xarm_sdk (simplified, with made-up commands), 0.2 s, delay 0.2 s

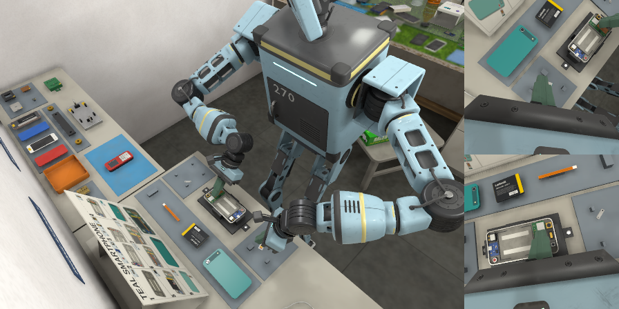R 442 -38 899, 57 -1 -82, -1 -100 1, 0. L 477 214 954, 25 -43 -87, -88 -48 -1, 0. Base. Camera 810 514 1845, -42 -51 -75, -74 67 -4
right.set_servo_cartesian([441.9, -38.3, 899.2, 179.4, -34.8, -0.1])
right.set_gripper_position(0)
left.set_servo_cartesian([477.1, 213.7, 954.5, -179.0, -30.0, -62.0])
left.set_gripper_position(0)
base.move(0.0, 0.0, 0.0)

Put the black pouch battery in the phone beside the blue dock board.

right.set_servo_cartesian([441.9, -38.4, 906.3, 179.6, -34.3, -0.3])
right.set_gripper_position(2)
left.set_servo_cartesian([483.3, 204.7, 953.0, -179.1, -30.0, -59.5])
left.set_gripper_position(309)
